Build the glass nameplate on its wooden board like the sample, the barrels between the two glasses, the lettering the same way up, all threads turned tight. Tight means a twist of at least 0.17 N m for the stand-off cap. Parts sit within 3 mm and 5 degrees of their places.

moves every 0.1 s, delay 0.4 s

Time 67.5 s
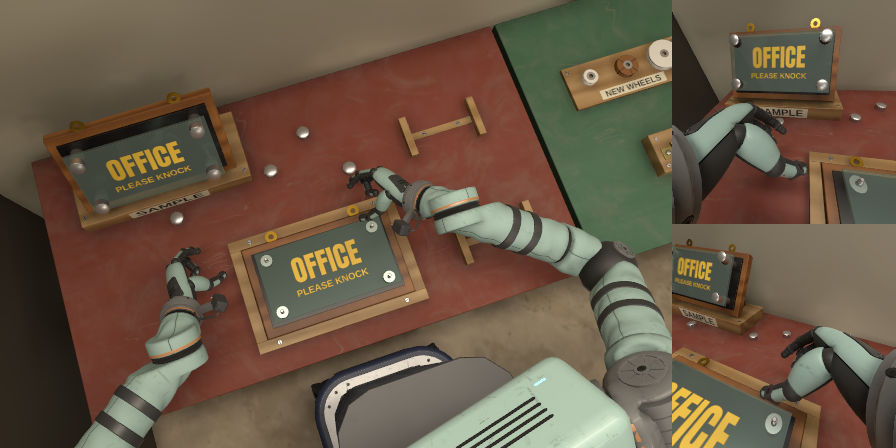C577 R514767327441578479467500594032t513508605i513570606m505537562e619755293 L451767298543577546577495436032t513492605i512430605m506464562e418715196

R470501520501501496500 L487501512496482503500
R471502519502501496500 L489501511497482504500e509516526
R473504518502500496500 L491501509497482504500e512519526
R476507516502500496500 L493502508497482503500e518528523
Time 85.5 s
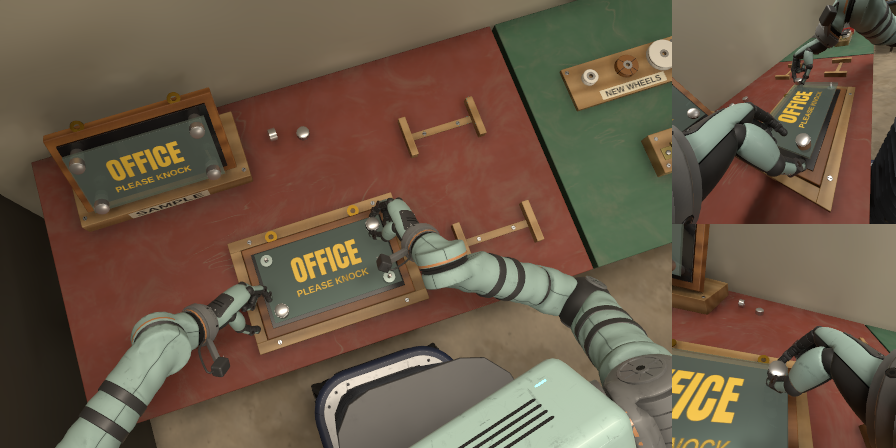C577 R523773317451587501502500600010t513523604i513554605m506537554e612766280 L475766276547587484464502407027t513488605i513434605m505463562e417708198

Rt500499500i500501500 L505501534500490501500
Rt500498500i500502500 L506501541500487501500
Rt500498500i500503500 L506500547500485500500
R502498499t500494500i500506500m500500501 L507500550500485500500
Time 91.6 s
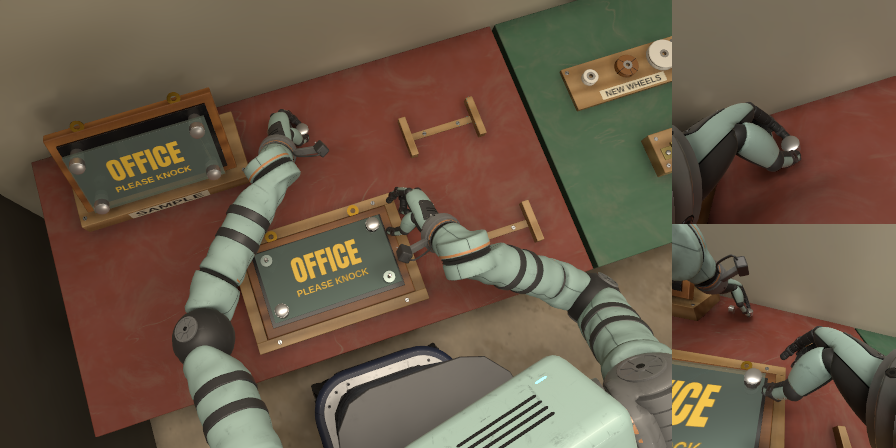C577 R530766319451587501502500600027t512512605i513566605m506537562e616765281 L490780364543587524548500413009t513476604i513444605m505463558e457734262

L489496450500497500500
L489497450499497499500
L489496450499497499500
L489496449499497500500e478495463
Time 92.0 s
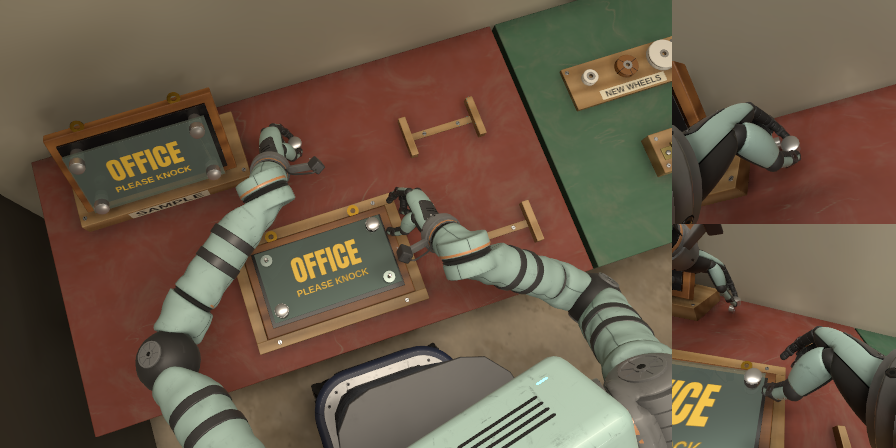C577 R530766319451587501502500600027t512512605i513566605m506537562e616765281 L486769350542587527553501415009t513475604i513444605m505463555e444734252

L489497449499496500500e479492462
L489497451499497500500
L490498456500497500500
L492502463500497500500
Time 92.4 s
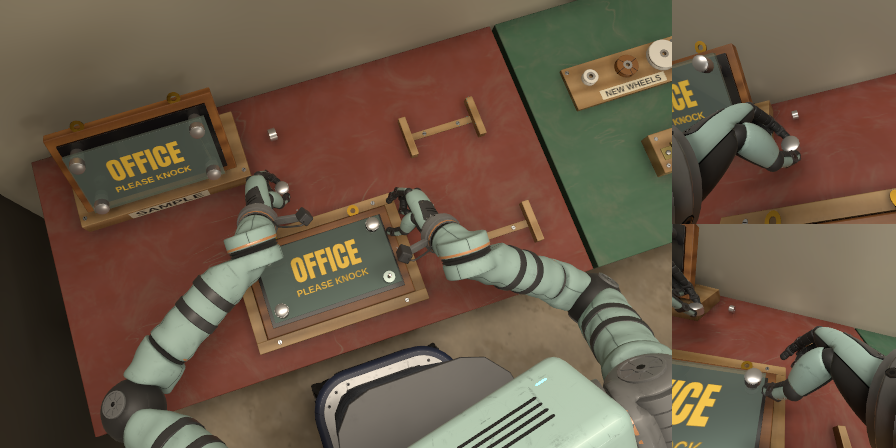C577 R530766319451587501502500600027t512512605i513566605m506537562e616765281 L481768328541586529557500418009t513475604i513444605m505463555e433736235

L495505475
L498508486
L500505494499500500500
hold
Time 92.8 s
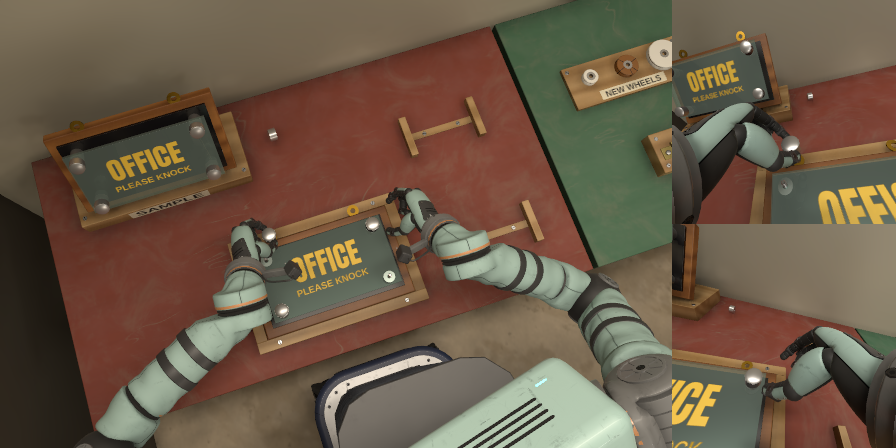C577 R530766319451587501502500600027t512512605i513566605m506537562e616765282 L476767307539586531561501421009t513475604i513444605m505463555e425732218

hold
hold
hold
L501500499
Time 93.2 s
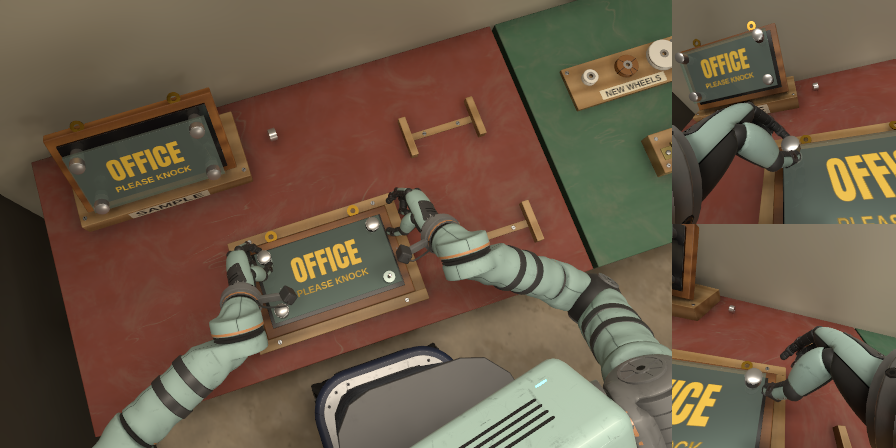C577 R530766319451587501502500600027t512512605i513566605m506537562e616765282 L475770300539587531563500422009t513475604i513444605m505463555e424732211

L502503499
L502504500
L501503500
L501503499
L501503499500501499500
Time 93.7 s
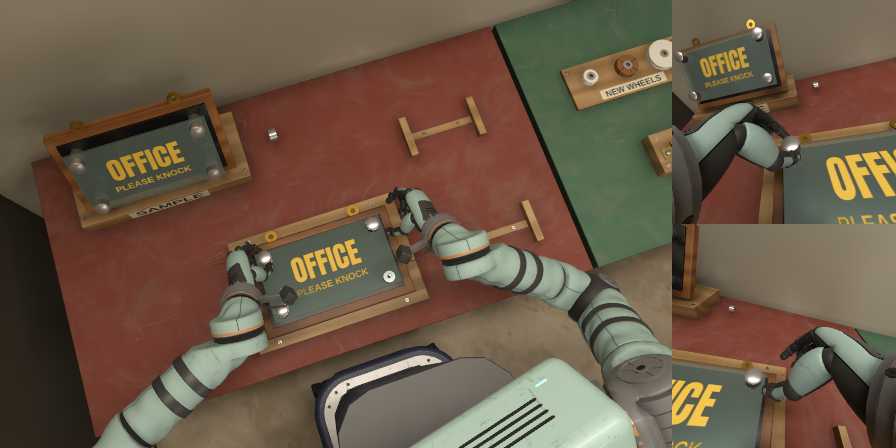C577 R530766319451587501502500600027t512512605i513566605m506537562e616765282 L475771300539587531563500422009t513475604i513444605m505463555e424732211

L500502500500507499500
L500500500500514500500
L500499500500517501500
L500499501500517500500
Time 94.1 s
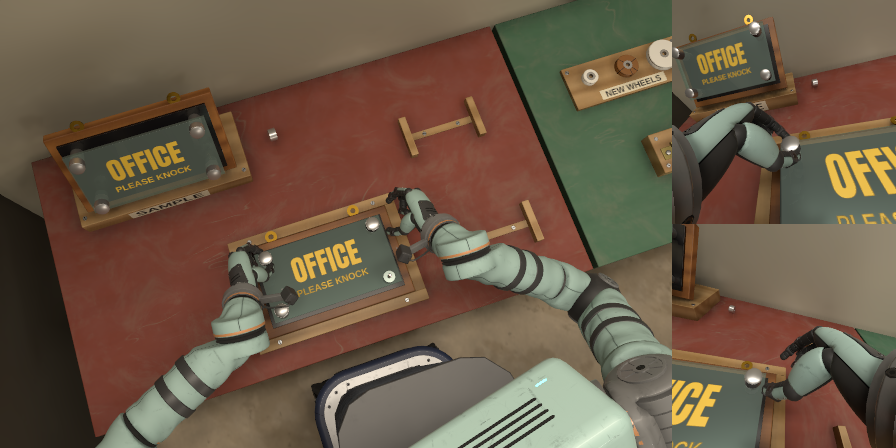C577 R530766319451587501502500600027t512512605i513566605m506537562e616765282 L475773300539587531562500422009t512475604i513444605m505463555e425734210

L500499500500514500500
L500498500500510500500
L501498500500506500500
L501498500500503500500
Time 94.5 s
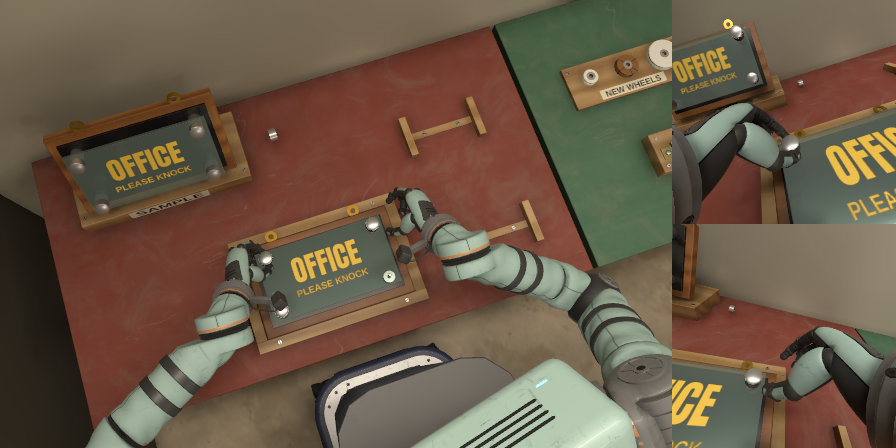C577 R530766319451587501502500600027t512512605i513566605m506537562e616765282 L475773300545587522545500411009t513475604i513444605m505463555e422728209

hold
hold
L501499499
hold
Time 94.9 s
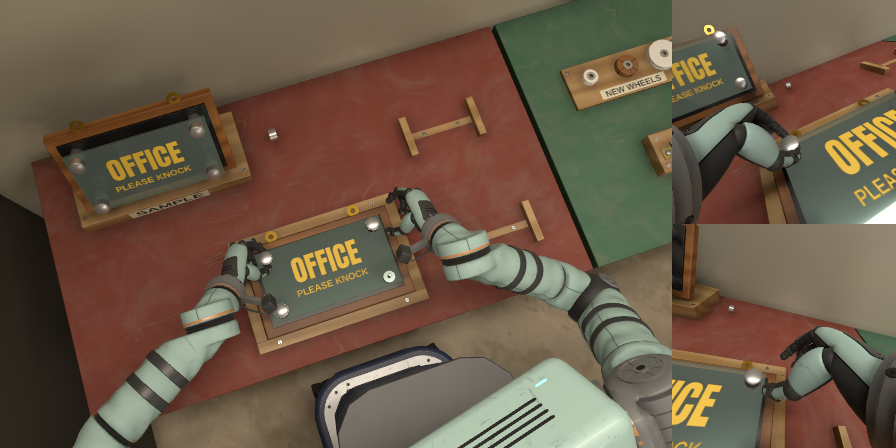C577 R530766319451587501502500600027t512512605i513566605m506537562e616765282 L475773300548587516532500405009t513475604i513444605m505463555e420723210

R502499500 Lt500497499i500504499
R505498501 L501498499t500501500i500501500
R509498502500499500500 Li500499500
R512499503e514495504 Lt500502500i500498500
R515498504500498500500 Lt500502500i500498500
R519498505500497500500 Lt500503500i500497500
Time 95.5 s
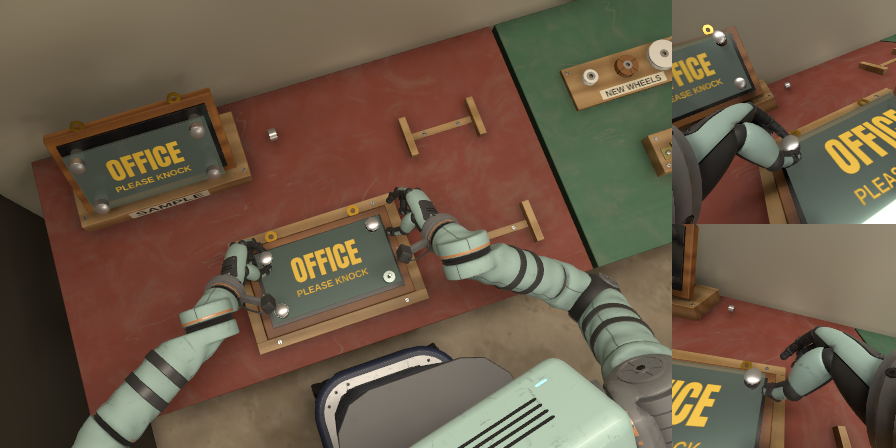C577 R531766319451587501502500600027t512512605i513566605m506537562e616765282 L475773300548586516532499405009t514476604i513444605m505463555e420723210

R523498507500497500500 L501495501500500501500t500509500i500492500m500500503
R526499508500497501500 L501489502500500502500t500513500i500488500m500500505
R528499509500497501500 L501486510499500503500i500491500m500500505
R529498509500497500500 L501486523498499505500t499507500m500500504
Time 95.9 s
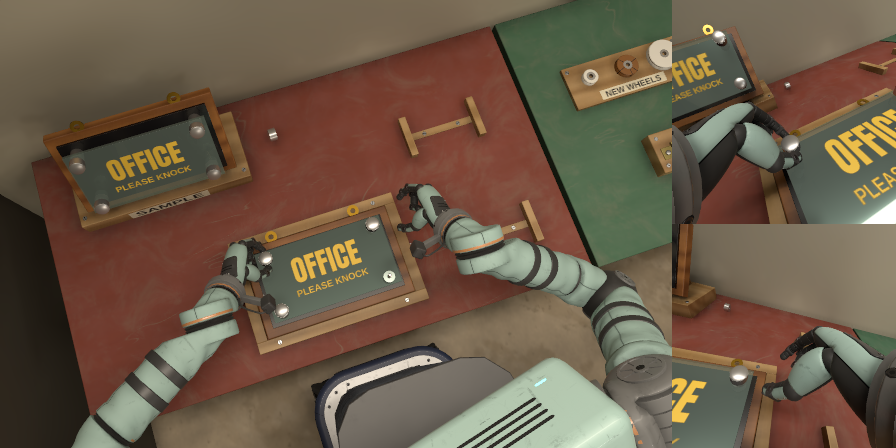C577 R536766321451587499499500600027t512512605i513566605m506537562e622763283 L475773300548586516532499405013t513478604i513441605m505463555e420723210

R527498508500497500500 L500489535498499507500e507498538
R524499507500497500500 L500493545498500507500i500499500m500500502
R521499506500497500500 L500496549498500508500t500501500
R517498505 L499498550498499508500
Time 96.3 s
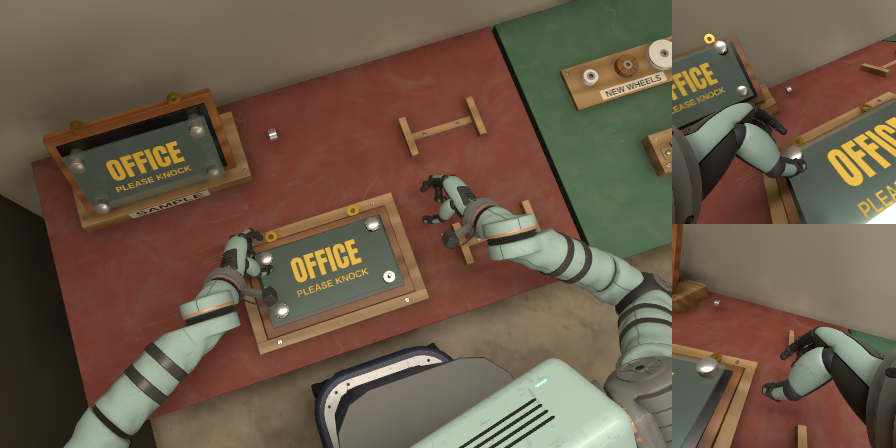C577 R548766325451587497494500600027t512512605i513566605m506537562e634759281 L475769303545588515532499405030t513490604i513430605m505464560e420721213

R513498503500499500500 L499498550498499508500
R510498502500498500500 L499497550498499508500
R506499501 L499498550499499508500
L499499550499499508500
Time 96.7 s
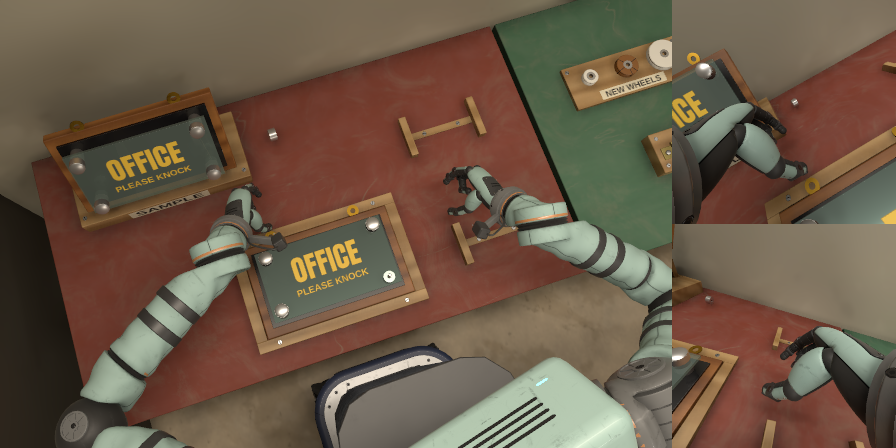C577 R558766328451587495490500599027t512512605i513566605m506537562e646753279 L474767324534593511533499405033t513492604i513430605m505464562e425721231

L499503545499499507500
R500498499 L499509538499499506500
L499513526500499504500
L499515512501499502500
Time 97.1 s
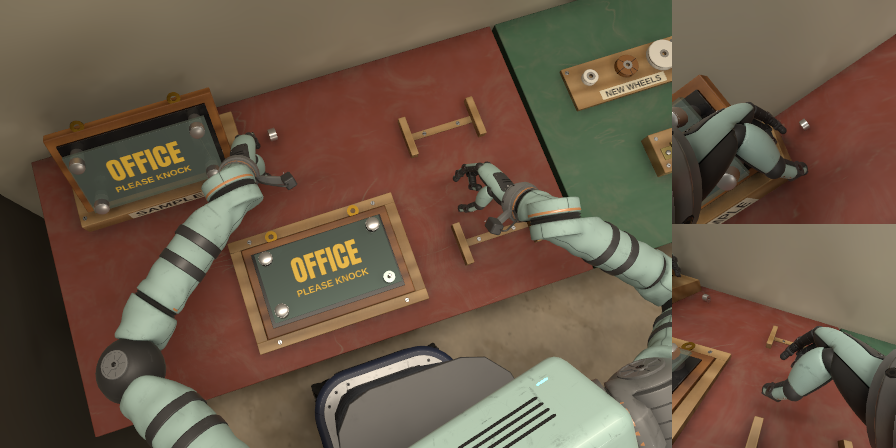C577 R561766329451587494488500599027t512512605i513566605m506537562e650751278 L473767347524597507533499406033t513492604i513429605m505464562e436721251

L499512502
hold
hold
hold
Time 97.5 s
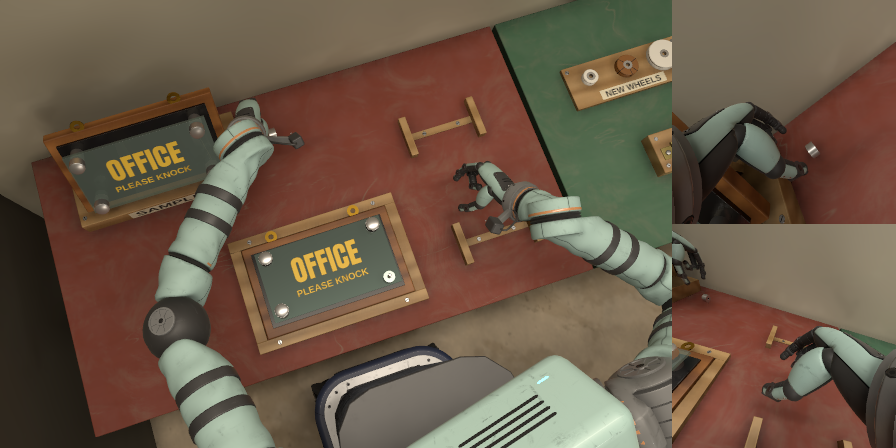C577 R561766330451587494488500599027t512512605i513566605m506537562e650751278 L472772361517598505534499406033t513492604i513429605m505464562e451721265

hold
L505509501t500494500i500505500
L510518503
L509517503i500505500
L505513501t500499500i500501500
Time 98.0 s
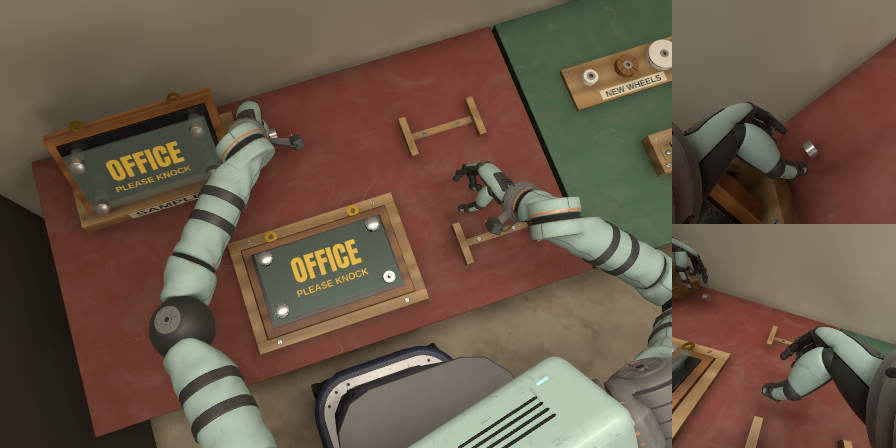C577 R561766329451587494488500599027t512512605i513566605m506537562e650751278 L472775362516598506535500406033t513492604i513429605m505464562e453722265

L502509499t500496500i500505500m500500499
L500505498t500499500i500502500m500499500
Lt500498500i500503500m500500499
L500499498t500493499i500506499m500500498
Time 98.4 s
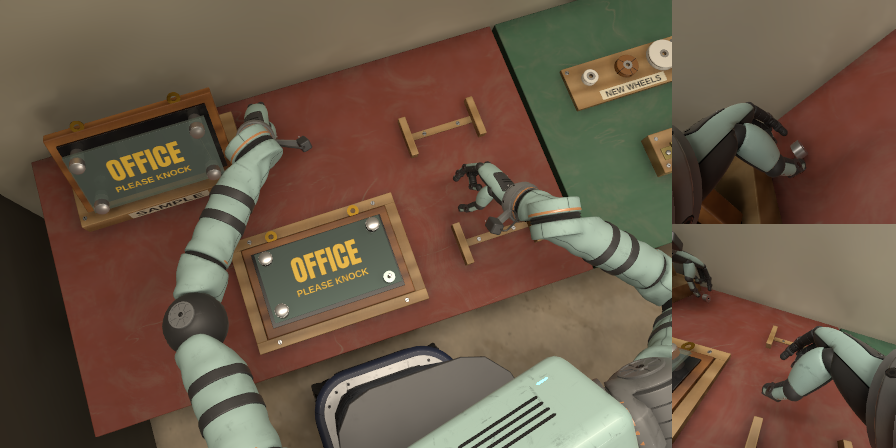C577 R561766330451587494488500599027t512512605i513566605m506537562e650751278 L475781363516599506535500406026t513487604i513434605m505464562e457725267

Lt500499500i499500500m500500501
Lt500501500i500498500m500500501
Lt500500501i500501501
L500500499t500496500i500504500
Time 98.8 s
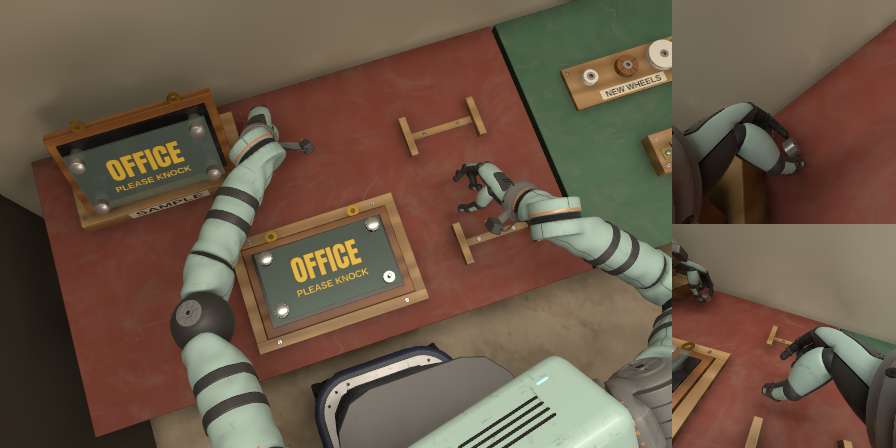C577 R561766329451587494488500599027t512512605i513566605m506537562e650751278 L476784363516598506535500406022t513485604i513437605m505463562e459727267

L500501499i500505500
L500501498t500495500i500506500
Lt500496500i500505500
Lt500496500i500505500
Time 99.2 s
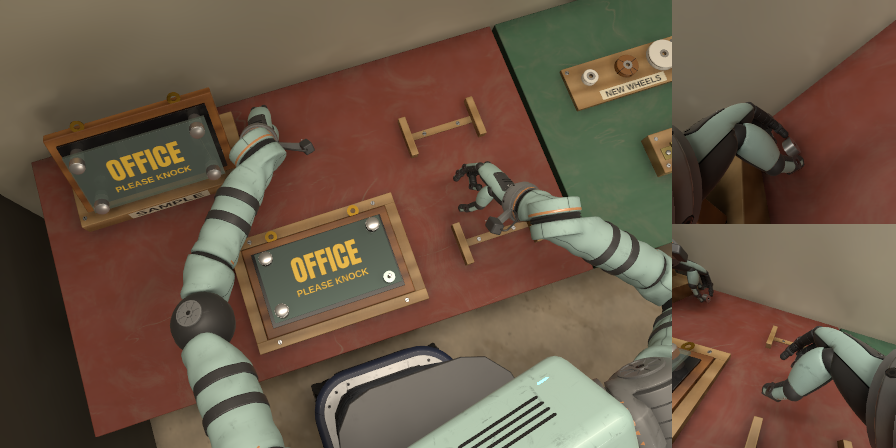C577 R561766330451587494488500599027t512512605i513566605m506537562e650751278 L476784363516599506535500406020t513483604i513438605m505463562e459727267

Lt500498500i500501500
Lt500497499i501505499
Lt500494499i501508498m500500497
L500497499
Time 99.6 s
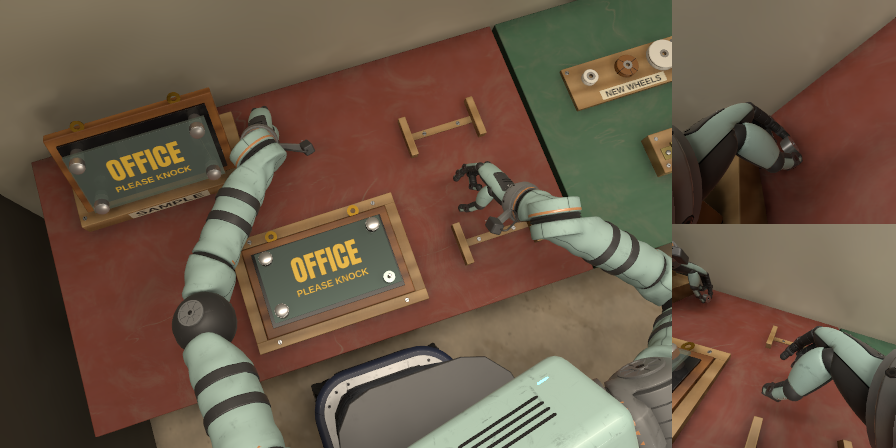C577 R561766330451587494488500599027t512512605i513566605m506537562e650751278 L476785363516599506535500406012t513478604i513444606m505463562e459727267

L500491498t500493498i501508498
L502486497m500500497
L512484497
L525485496m500500497e504494505
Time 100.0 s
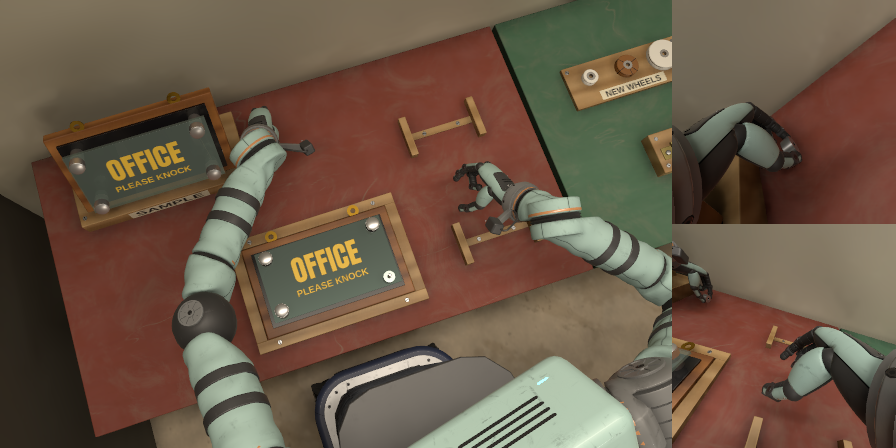C577 R561766330451587494488500599027t512512605i513566605m506537562e650751278 L476785363516599506535500406010t513477605i513446605m505463561e459727267

L538491495e510497507
L546496495m500500498e518501509
L549498494
L550498494
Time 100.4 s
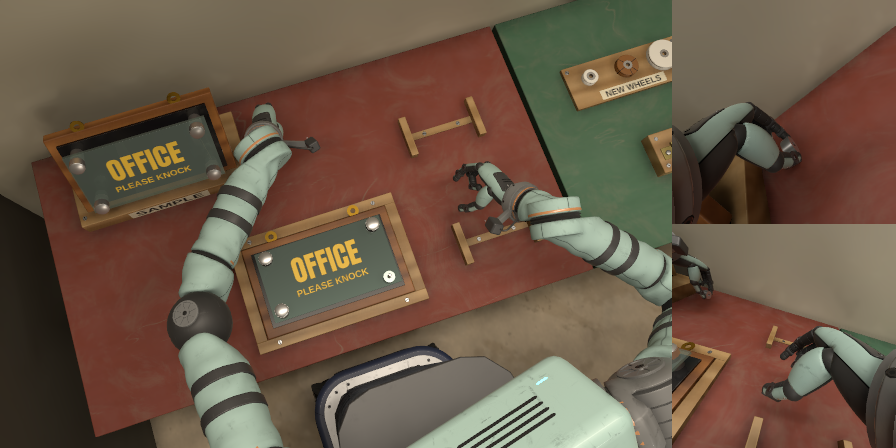C577 R561766329451587494488500599027t512512605i513566605m506537562e650751278 L480780363516598506535500406010t513477604i513446605m505463557e458726267

L549498494
L546497494
L539498495
L530499496
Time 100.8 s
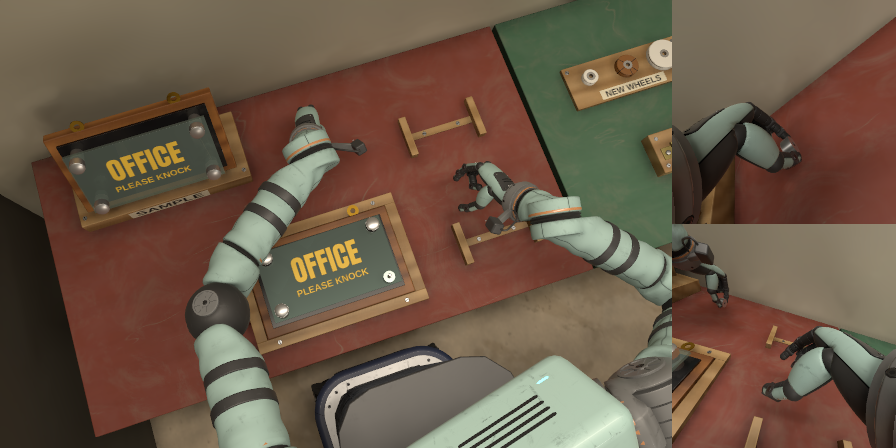C577 R561766330451587494488500599027t512512605i513566605m506537562e650751278 L500779361516599506535500406010t513477604i513446605m505463555e464726271

L520500497
L512501497
L506503498
L503505498
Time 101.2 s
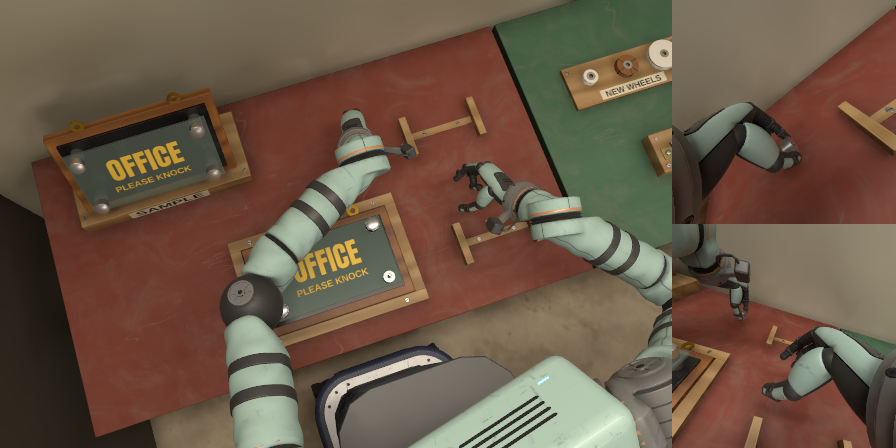C577 R562766330451587494488500599027t512512605i513566605m506537562e650751278 L519779360516599506535500406010t513477604i513446605m505463555e476727274

L502506498
L501506498
L500506499t502493499m500499499
L499505499
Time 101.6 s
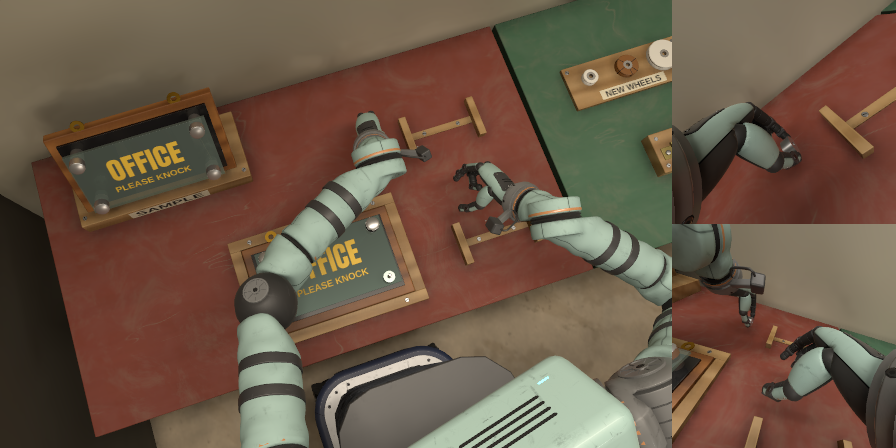C577 R561766330451587494488500599027t512512605i513566605m506537562e650751278 L525781359516599506535500406010t513477604i513446605m505463555e481728275

hold
L499499498
hold
hold
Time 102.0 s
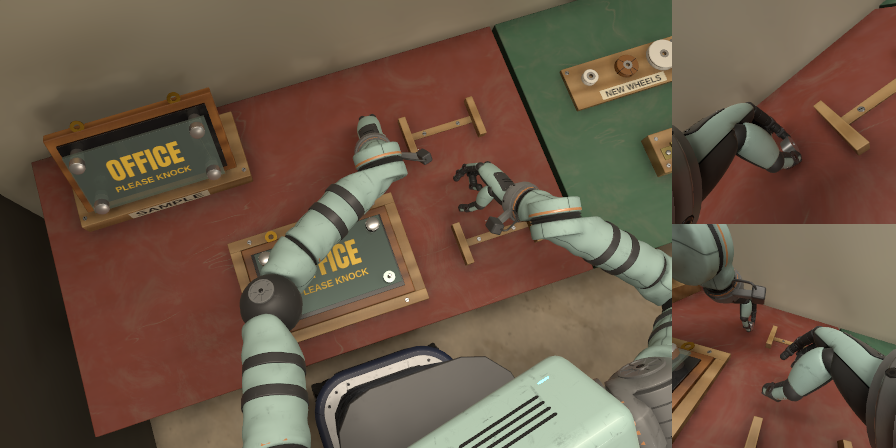C577 R561766330451587494488500599027t512512605i513566605m506537562e650751278 L525784359516599506535500406010t513477604i513446605m505463555e482729274

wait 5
Re505491505 Lt500493498
Re512478513
Re515469517 L499498498e500496502
Re513467518 Le500497502
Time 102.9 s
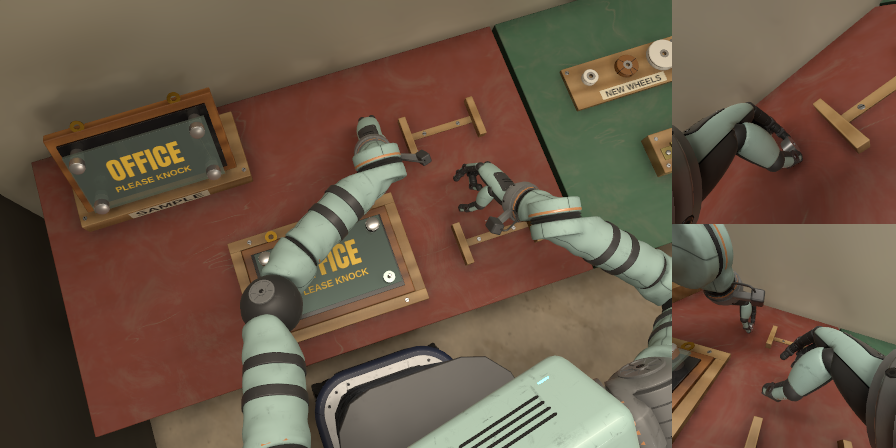C577 R561766330451587494488500599027t512512605i513566605m506537562e650751278 L525785359516599506535500406010t514477605i513446605m505462554e482730274

Re509471515
hold
hold
hold
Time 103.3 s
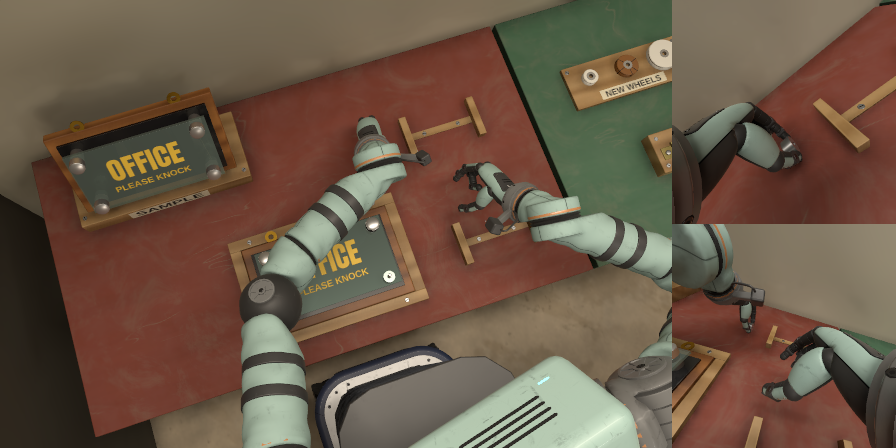C577 R561766330451587494488500599027t512512605i513566605m506537562e654742282 L525785359516599506535500406010t514477604i513446605m505462554e482729274

R500490499
R500481499
R499480498
R499482499
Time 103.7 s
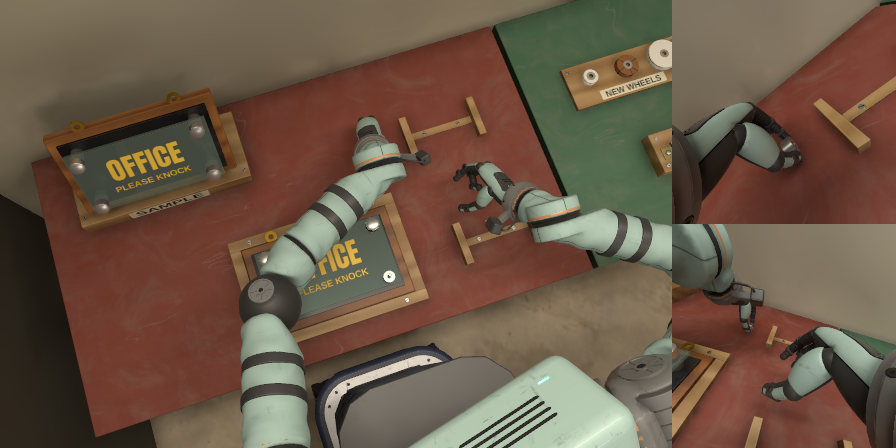C577 R561766330451587494488500599027t512512605i513566605m506537562e657735286 L525785359516599506535500406010t514477604i513446605m505462554e482729274

R499489499
hold
hold
hold
